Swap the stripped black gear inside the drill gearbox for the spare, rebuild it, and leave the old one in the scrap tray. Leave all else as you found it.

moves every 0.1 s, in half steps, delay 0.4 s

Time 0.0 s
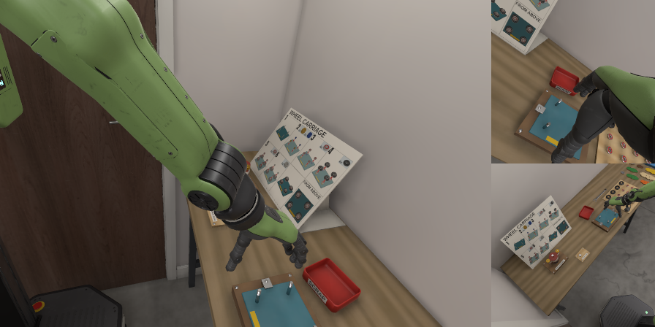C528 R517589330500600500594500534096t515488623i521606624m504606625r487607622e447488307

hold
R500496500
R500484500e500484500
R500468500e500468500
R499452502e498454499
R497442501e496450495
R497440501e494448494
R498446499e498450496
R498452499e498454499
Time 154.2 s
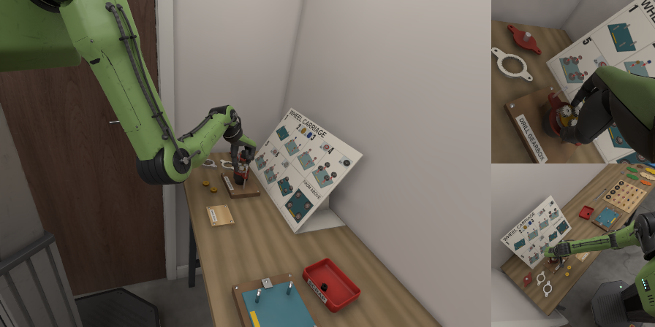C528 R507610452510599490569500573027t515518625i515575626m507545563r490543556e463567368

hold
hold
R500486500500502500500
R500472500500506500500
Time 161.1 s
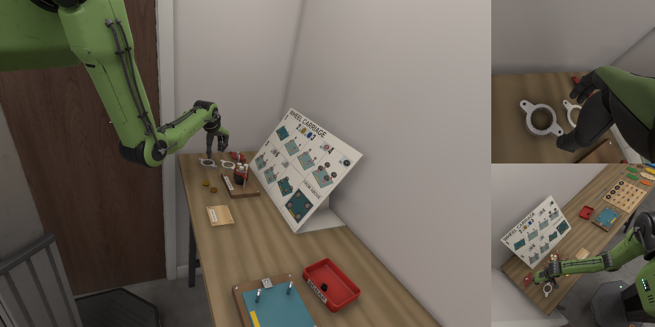C528 R480614482500600500547500589066t515506624i524588625m506587625r490540566e444571392

R463532515500488500500
R470542512500490500500
R480548509500492500500
R493546503
R497538501
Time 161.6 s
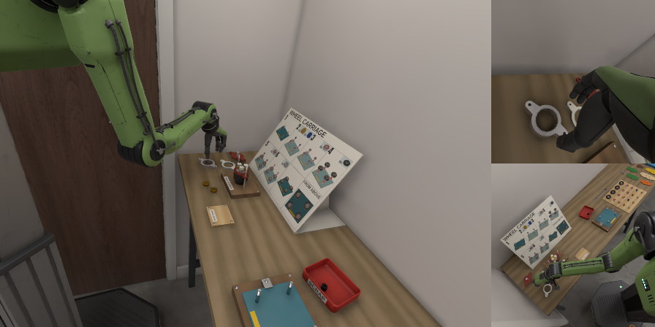C528 R477616483500600500543500590066t515506624i524588625m506587625r490540566e442571392

R498528499
R500516500
hold
hold
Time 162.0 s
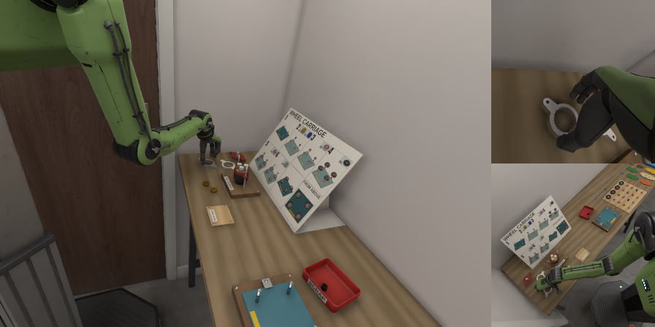C528 R473625485500600499538501592066t515506624i524588625m506587625r490540566e439571394

hold
hold
Rt500505500i500496500m500496500
Rt500506500i500495500m500495500
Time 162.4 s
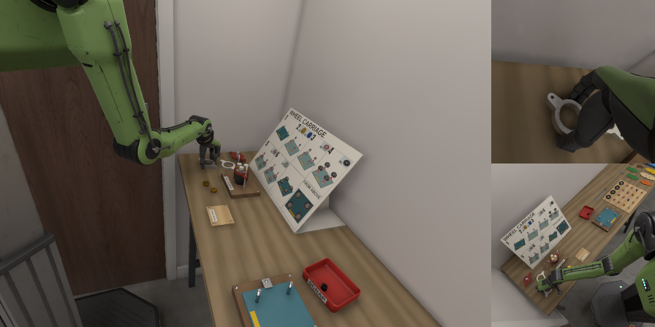C528 R473628485500600500538500592066t515506624i524588625m506587625r490540566e439571394

Ri500495500
Rt500500501i500495500m500495500
Rt500499500i500495500m500495500
Ri500495500m500495500
Rt500499500i500495500m500501500
Ri500495500
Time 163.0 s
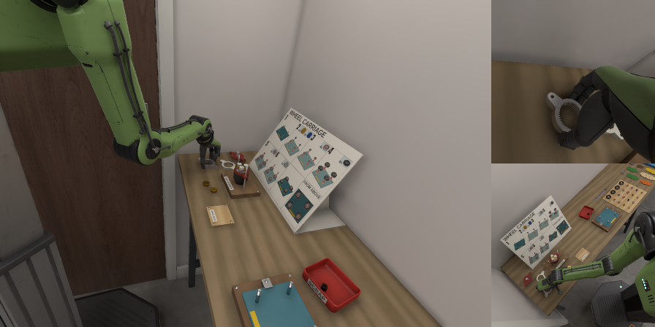C528 R473628485500600500538500592057t515511624i524583625m506582625r490540566e439571394

R498502499500500500500t500501500i501500500m500500501
Rt501509500i500497500m500495500r500500499
Rt501517498i499494499m500491498r500500497
Rt501522497i499490498m500489497
Ri499489498m500491498r500500497
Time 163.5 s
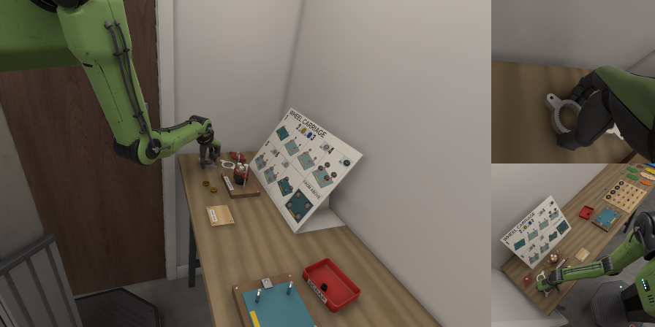C528 R473628485500600500539500592056t515508625i524578625m506581625r490540566e439571394

Rt501521497i499487498m500489498r500500497
hold
Rr500500497
hold
R500498500i498489499r500501497
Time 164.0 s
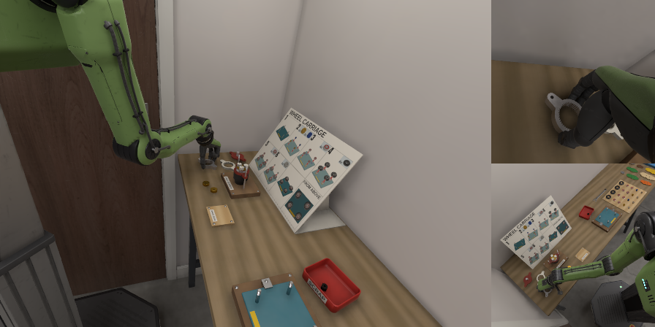C528 R473628485500600500538500592051t515512624i524578625m506578625r490540563e439571394

R500482500
R500462500
R501436503r500501499
R499420502
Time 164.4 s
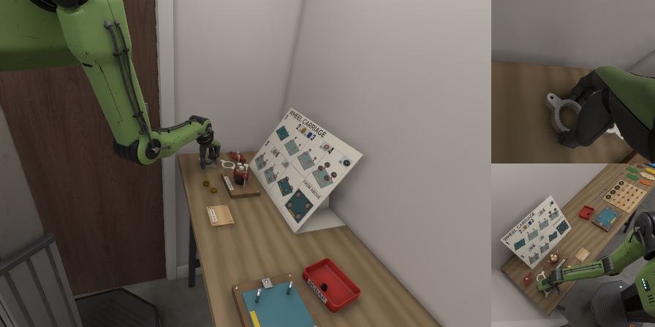C528 R473628485500600500538500592051t515512624i524577625m506577625r490540559e439571394

R500412500
R504414498500502500500
R514418488500506500500
R526426476500512500500
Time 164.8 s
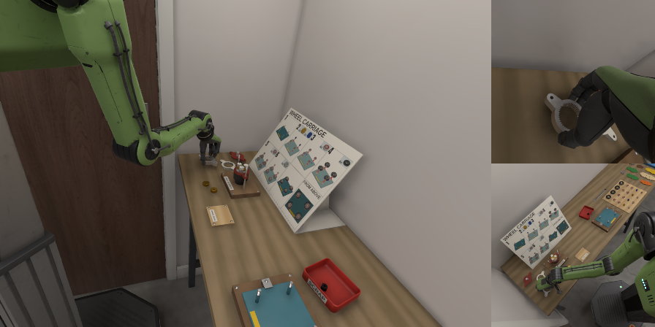C528 R473622485500600500538500592051t515512624i524577626m506577625r490542557e439571393

R543444458500520500500
R556462445498528499500
R566482437498532499500
R568492436498532499500
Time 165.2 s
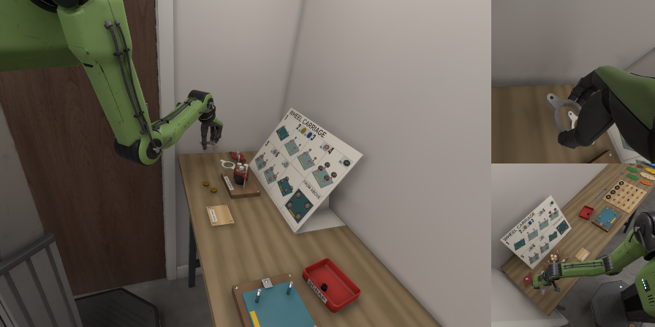C528 R474604484500600500540500592051t515512624i524577626m506577625r490542556e440571394

R568498436497532498500
R568498436498532496500
R566500437497532498500
R563498442497532498500
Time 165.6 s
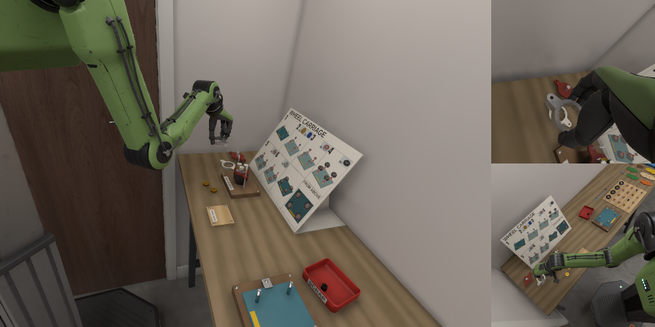C528 R484596474500600500556500583051t515512624i524578626m506577625r490542556e449571387

R556500449498530499500
R546504458500526500500
R528512472500518500500
R513520487502508501500
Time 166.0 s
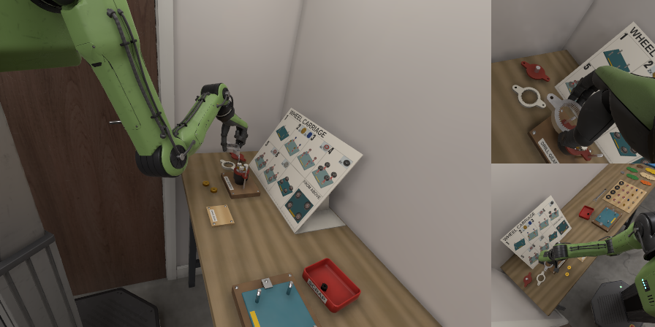C528 R498596461502600498573500568051t515512624i524578626m506577625r490542556e460568377

R503516495
hold
R500498500
hold
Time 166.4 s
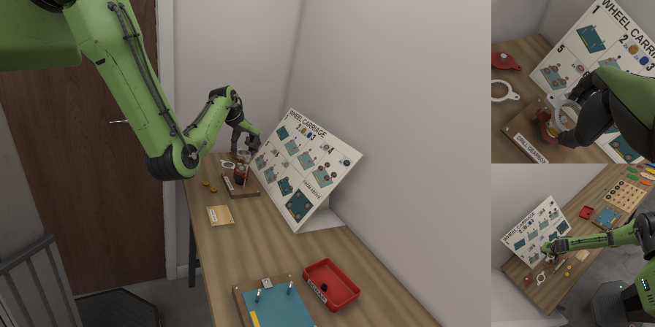C528 R507597452501600497584501553051t515512624i524578626m506577625r490542556e467565370

hold
R500504500
R500512500e499512502
R498514499e499516502
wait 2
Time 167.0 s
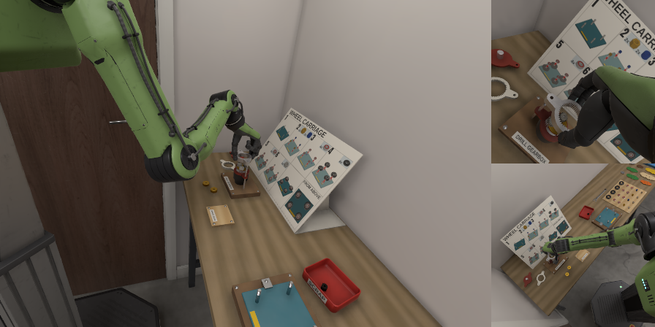C528 R508599452501600498585500553051t515512624i524578626m506577625r490542556e467565369

hold
hold
hold
R502500501
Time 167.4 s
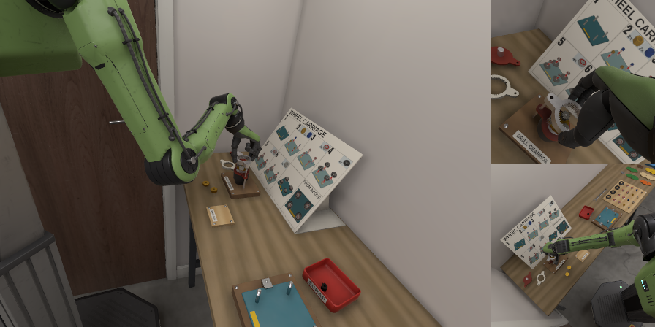C528 R508602452501600497585501553051t515512624i524578626m506578625r490542556e467567369

hold
R499502502
R497502501
R498502499
R499502497
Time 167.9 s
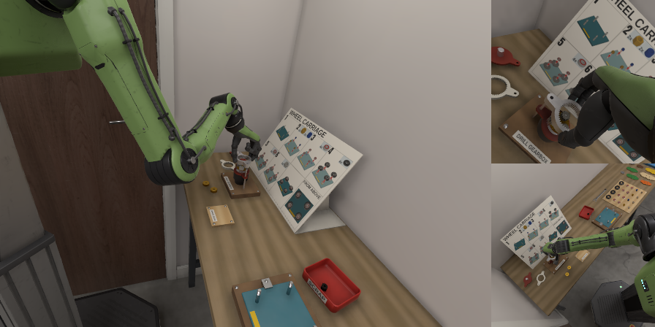C528 R508602452501600498585500553051t515512624i524578626m506577625r490542556e467567369

R499504497
R501504498
R502504501
hold
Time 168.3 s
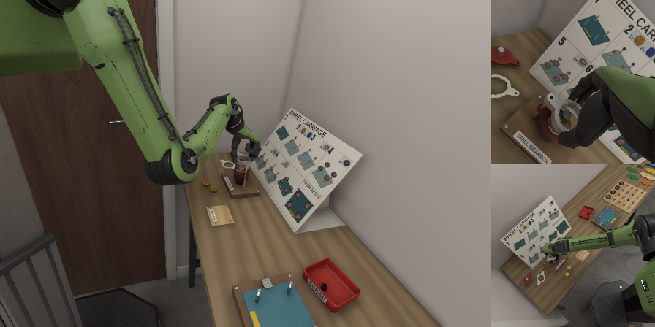C528 R508602452501600498585501553051t515512624i524577626m506577625r490542556e467567369

R499502502502500501500
R497502501
R497504498
hold
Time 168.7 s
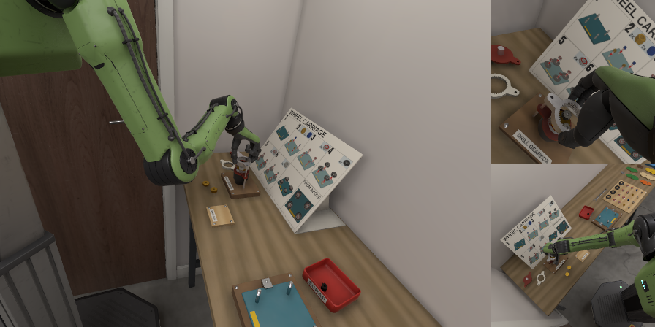C528 R508603452501600498585501553051t515512624i524577626m506577625r490542556e467567369

R501502498
R501504498
R503504499
R502504501
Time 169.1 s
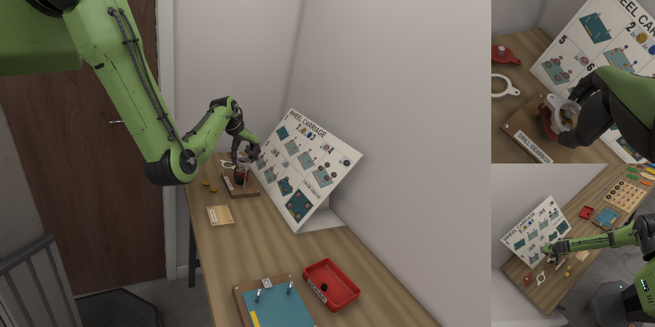C528 R508604452500600498585501553051t515512624i524577626m506577625r490542556e466568369

R500506500502500501500
R498508499
R498510499
R500510500
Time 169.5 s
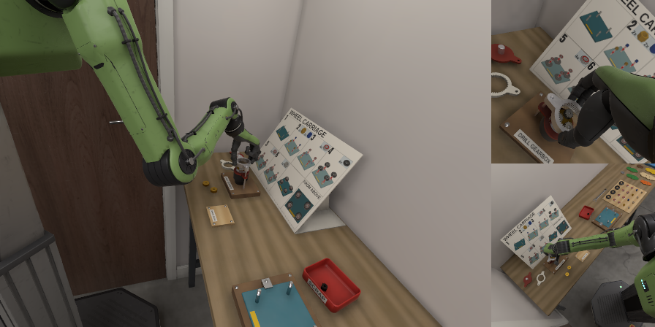C528 R508605452500600498585501553051t515512624i524577626m506577625r490542556e466568368

R500512500502500501500
R500510500
R500510500
R500510500502500501500
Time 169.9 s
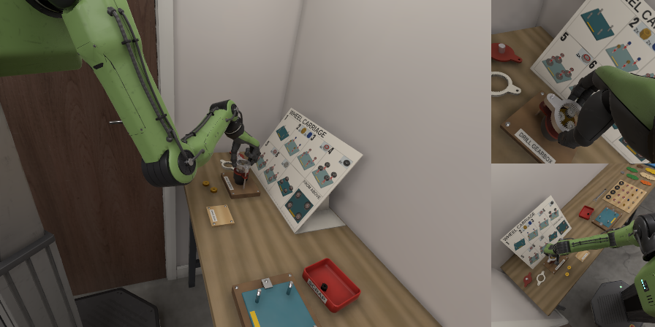C528 R508606452500600499585501553051t515512624i524577626m506577625r490542556e466568368

R500512500
R500510500t500513499i500493499m500494499
Rt500502500i500499500m500499500
Rt500499500i500501500m500501500
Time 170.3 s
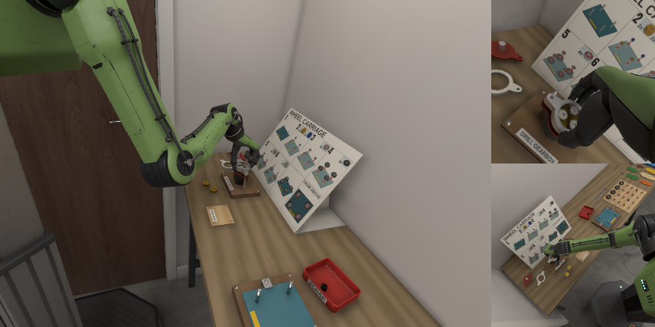C528 R508609452499600500585501553051t515512624i524577626m506577625r490542556e465568368

Rt500498500i499503500m500503500
Rt500497500i500504500m500504500
Rt500495500i500508500m500508500r500499501
Rt500495500i500507500m500507500r500499505
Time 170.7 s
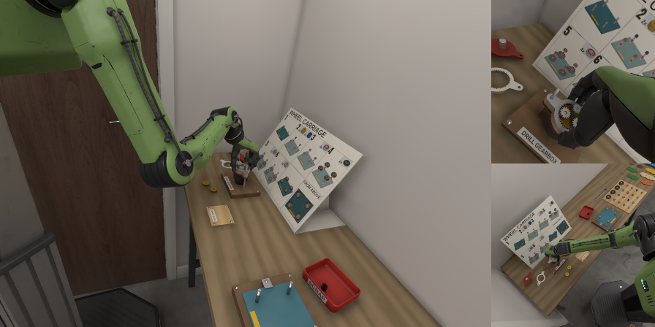C528 R508611452499600500585501553052t515511625i525577626m506577626r490542556e465568368

Rt500499500r500499505
Rr500499506
Rr500499505
Rt500501500
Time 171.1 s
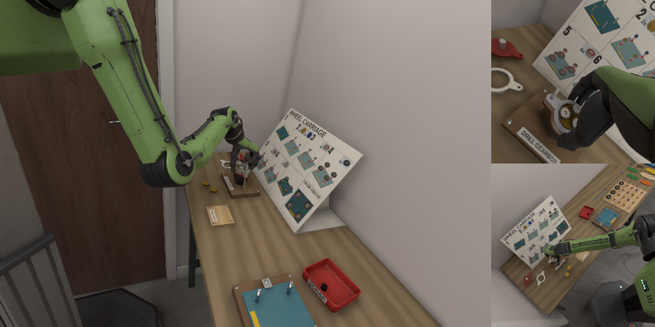C528 R508611452499600500585501553061t515507625i524583626m506583626r490542557e465568368

Rr500500502
hold
R498494499500502500500
R498478499500504500500
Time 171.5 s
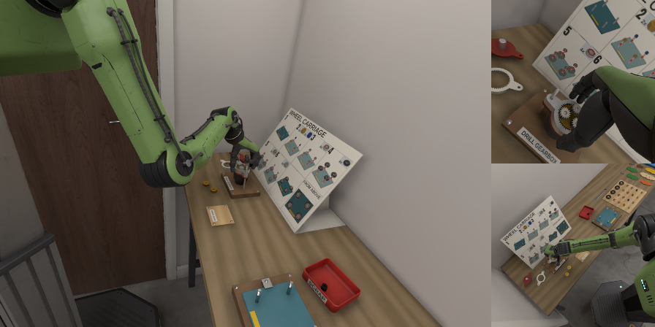C528 R508611452499600500585501553067t515505625i524587626m506587626r490540564e465568368

R498458503500506500500
R497442512500506500500
R494442529500500500500
R487462557498484499500
R481484582498472499500
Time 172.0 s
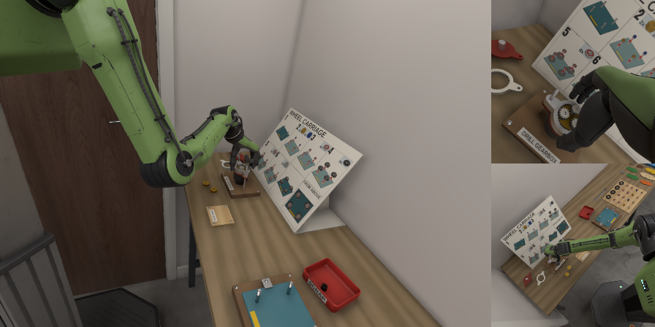C528 R508609452499600501585501552066t515506625i524587626m506587626r490540566e465568367

R478496596498468499500
R478506596501468498500
R479524585501472498500
R483542567500478500500
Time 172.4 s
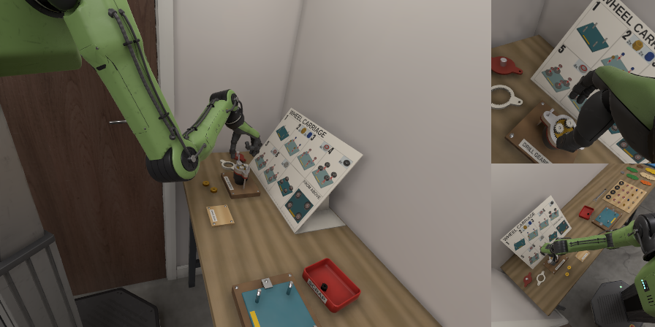C528 R507599457499600500585500553066t515506625i524587626m506587626r490540566e466568375

R488556544500484500500
R493560524501490498500
R498554508503494499500
R499538502
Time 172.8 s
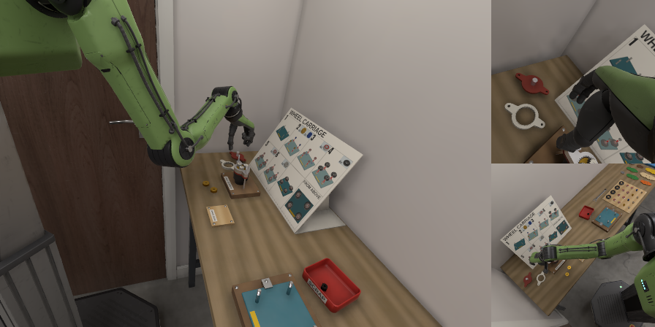C528 R502600476500600500571500571066t515506625i524587626m506587626r490540566e461568391

R498518499
R498506499500500500500
hold
hold
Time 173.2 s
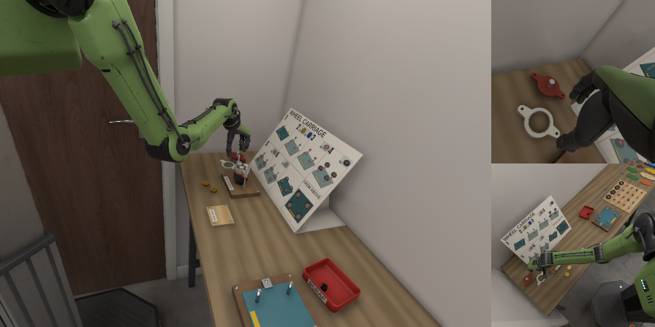C528 R501612483500600500564500577066t515506625i524587626m506587626r490540566e458568396

R488508509500494500500
R475518518500488500500
R469532521500486500500
R474540520500488500500
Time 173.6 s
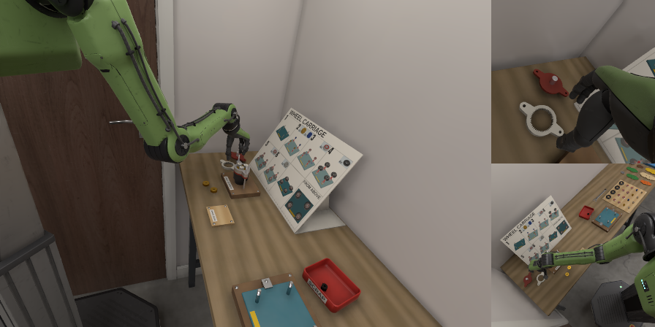C528 R501614483500600500564500577066t515506625i524587626m506587626r490540566e457569395

R484546511
R495544504500496500500
R500538500
R500528500
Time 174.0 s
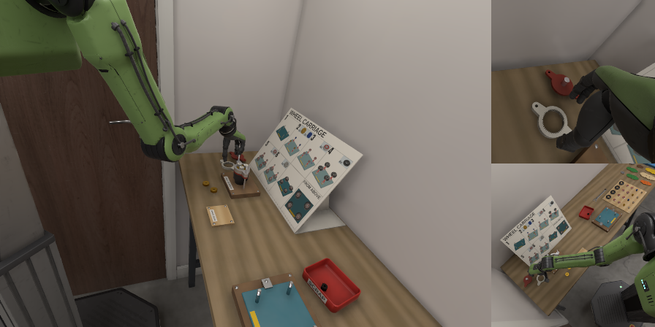C528 R496619486500600500558500581066t515506625i524587626m506587626r490540566e455569397

R498516499
R498506499
hold
hold
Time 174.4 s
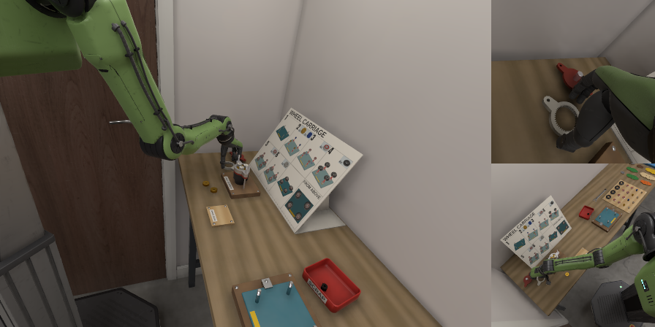C528 R495627487500600500556500583066t515506625i524587626m506587626r490540566e453569399

hold
Rt500503500i500497500m500496500
Rt500504500m500495500
Rt500504500i500496500
Rt500504500i500496500m500495500
Rt500504500i500496500m500495500
Rt500504500i500495500m500495500
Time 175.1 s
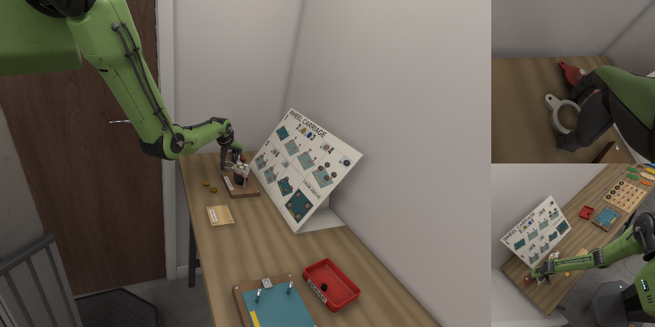C528 R495628487500600500556500583065t515506625i524586626m506587625r490540566e453569399

Rt500504500i500495500m500495500
Rt500499500i500500499m500495500
Rt500504500i499498500m500498500
Rt501513499i499495500m500496499r500500498
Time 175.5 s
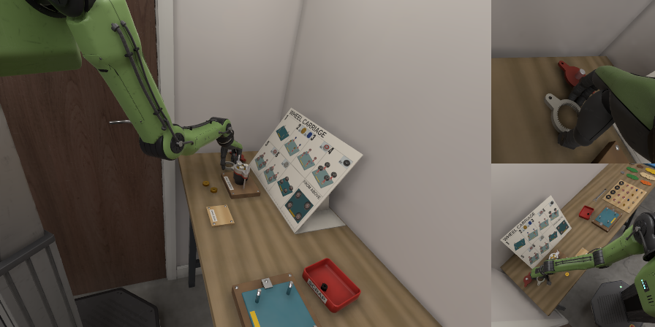C528 R495628487500600500556500583055t515511625i524582626m506581625r490540566e453569399

Rt501521497i499491499m500492498r500500497
Rt501521497i499490499m500491498r500500497
Rt501521496i499488498m500489497r500500497
Rr500500497
Rr500500497
Rr500500497
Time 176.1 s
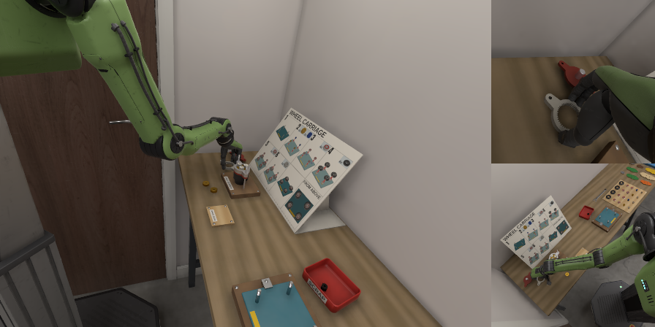C528 R495628487500600500556500583051t515513624i524580626m506579625r490540563e453569399

hold
R499498502r500501498
R499484502
R500464500500502500500
R500442500r500501499
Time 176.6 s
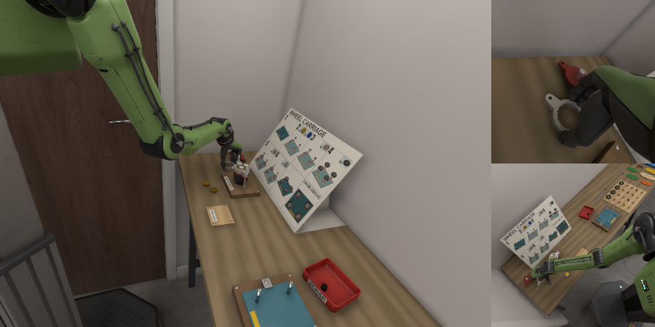C528 R495628487500600500556500583051t515513624i524579625m506578625r490540559e453569399

R500426500500504500500
R502418501
R502418497500504500500r500501499
R504422489500506500500
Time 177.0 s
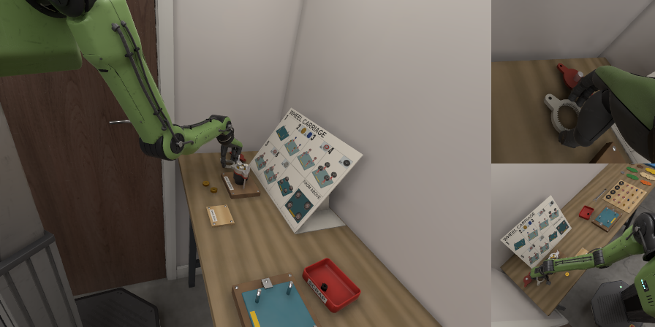C528 R495625487500600500556500583051t515513624i524579625m506578625r490541557e453569399

R508426475500510500500
R517440452498516499500
R524456433498520499500
R528478421498524499500
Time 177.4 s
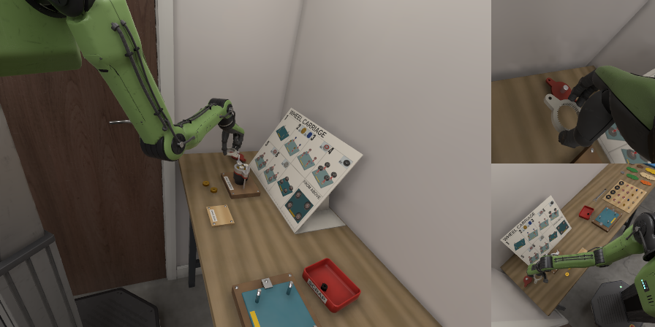C528 R495609486500600500558500581051t515513624i524579625m506578625r490542556e454569398

R529492417498526499500
R530498415497526498500
R531500416497528498500
R528502426498528499500
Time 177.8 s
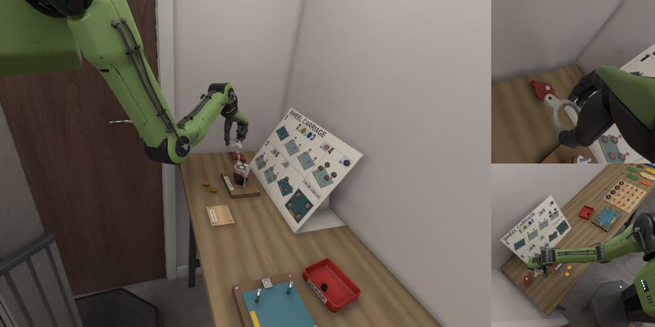C528 R498597478501600500566500575051t515513624i524579625m506578625r490543556e458569392

R524504437498524499500
R515514460500516500500
R507522481
R500518496499502502500t502521497
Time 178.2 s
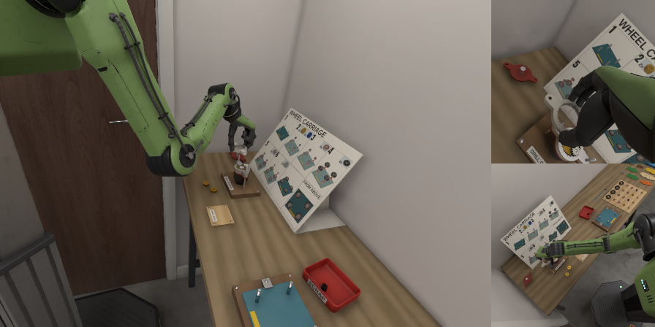C528 R504596460501600498579500561051t515513624i524579625m506578625r490543556e465568378

hold
R499500502500500500500
hold
hold
